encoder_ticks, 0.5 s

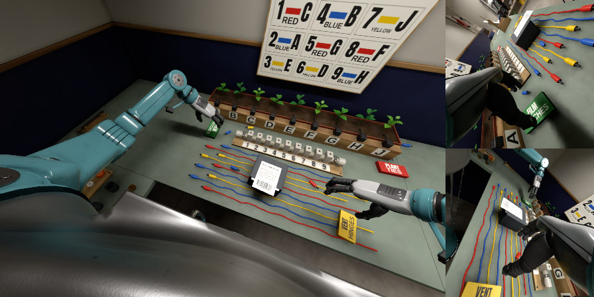R joints 25 84 -43 129 91 -40 -28, 329 -260 131, 4 5 -100, 46 88 7, 76, tips 15 1 125, 21 92 126, 4 92 125. L joints 45 34 -30 73 79 -79 -82, 534 249 88, 25 0 -97, 0 100 0, 76, tips 15 -1 124, 21 -92 125, 4 -92 125. Torso joints 472. Base. Head 20 54. Camera 93 25 569, 55 20 -81, 34 -94 0
2329,3003,1561,3513,3080,1590,1726,76,15,1,125,21,92,126,4,92,125,2554,2437,1705,2875,2942,1149,1116,76,15,-1,124,21,-92,125,4,-92,125,472,0,0,2048,2276,2667

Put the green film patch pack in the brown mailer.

2290,3019,1552,3362,3319,1479,1274,76,16,2,125,21,93,126,4,93,125,2599,2385,1691,2731,2930,1170,1031,76,15,-1,124,21,-92,125,4,-93,125,472,0,0,2048,2276,2667
